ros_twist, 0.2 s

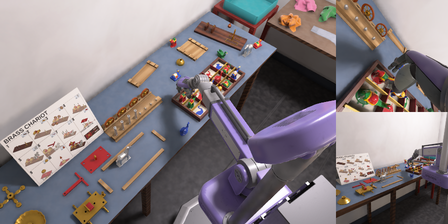R 693 -122 88, 5 -19 -98, 95 32 -1, 28, tips 15 26 122, 24 69 123, 6 70 123, -8 31 77, -18 31 68. Base. Camera -113 593 1405, 46 -35 -82, -55 -84 5

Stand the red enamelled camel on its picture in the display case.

twist: {linear: {x: 0.008, y: 0.022, z: 0.199}, angular: {x: 0.00, y: 0.00, z: 0.00}}
gripper: {position: 0.028}
thumb: {thumb_x: 0.000, thumb_y: 0.000, thumb_z: 0.000}
index: {index_x: 0.000, index_y: 0.000, index_z: 0.000}
middle: {middle_x: 0.000, middle_y: 0.000, middle_z: 0.000}
ring: {ring_x: 0.000, ring_y: 0.000, ring_z: 0.000}
little: {little_x: 0.000, little_y: 0.000, little_z: 0.000}
cmd_vel: {linear: {x: 0.000, y: 0.000}, angular: {z: 0.00}}
